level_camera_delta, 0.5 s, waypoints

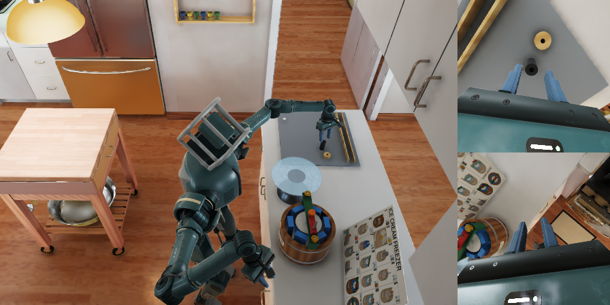R 129 1157 498, 40 91 -15, -62 15 -77, 28. L 540 1400 1422, 7 99 -13, -87 0 -49, 44. Base. Camera 1507, 0 73 68, 100 0 0

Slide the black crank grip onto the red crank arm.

R500500500 L502548504500497500500 B500500500
